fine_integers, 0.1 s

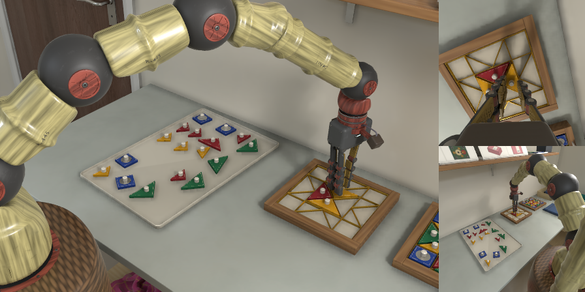R 783 -148 56, 0 -1 -100, 100 -8 0, 24. Base. Camera -62 -757 832, 51 66 -56, 80 -61 1
78311,-14782,5610,23095,21218,-47,2361,0,0,0

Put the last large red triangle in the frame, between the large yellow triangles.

77347,-13022,7518,23564,20719,-51,2362,26,-11,0
